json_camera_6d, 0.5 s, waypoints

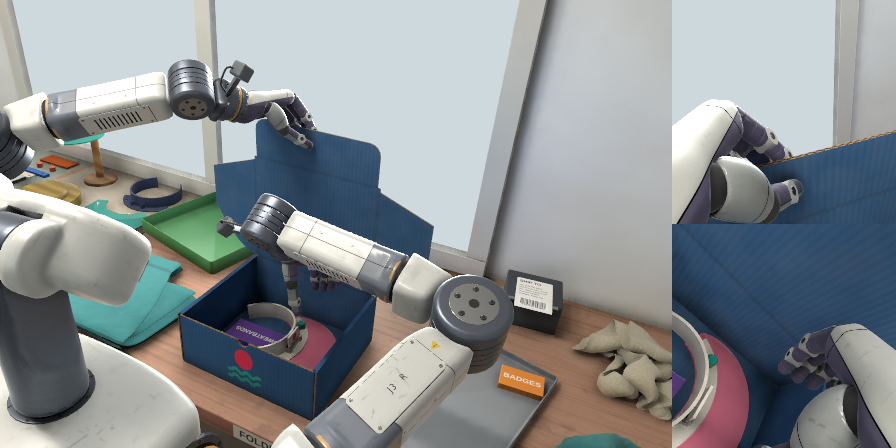R -51 130 972, 8 90 43, 43 -42 80, 66, tips 15 6 125, 20 87 125, 4 87 125, -13 87 121, -27 89 109. L -50 -149 953, 62 70 35, -45 69 -57, 0, tips 16 -41 124, 21 -55 125, 4 -53 125, -12 -51 121, -27 -51 109. Camera 739, 6 -87 -48
{"right": {"position": [-0.051, 0.130, 0.972], "rotation": [-0.901, -0.114, 0.418, 0.425, -0.419, 0.803], "gripper": 0.066, "thumb": [0.015, 0.006, 0.125], "index": [0.020, 0.087, 0.125], "middle": [0.004, 0.087, 0.125], "ring": [-0.013, 0.087, 0.121], "little": [-0.027, 0.089, 0.109]}, "left": {"position": [-0.050, -0.149, 0.953], "rotation": [0.642, -0.193, -0.742, -0.451, 0.687, -0.570], "gripper": 0.000, "thumb": [0.016, -0.041, 0.124], "index": [0.021, -0.055, 0.125], "middle": [0.004, -0.053, 0.125], "ring": [-0.012, -0.051, 0.121], "little": [-0.027, -0.051, 0.109]}}

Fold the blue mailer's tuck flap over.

{"right": {"position": [0.074, 0.143, 0.927], "rotation": [-0.904, -0.143, 0.403, 0.424, -0.417, 0.804], "gripper": 0.066, "thumb": [0.015, 0.006, 0.125], "index": [0.020, 0.087, 0.125], "middle": [0.004, 0.087, 0.125], "ring": [-0.013, 0.087, 0.121], "little": [-0.028, 0.090, 0.109]}, "left": {"position": [-0.048, -0.131, 0.968], "rotation": [0.543, -0.005, -0.840, -0.375, 0.893, -0.248], "gripper": 0.000, "thumb": [0.016, -0.052, 0.120], "index": [0.020, -0.047, 0.122], "middle": [0.004, -0.050, 0.124], "ring": [-0.012, -0.050, 0.121], "little": [-0.028, -0.051, 0.109]}}
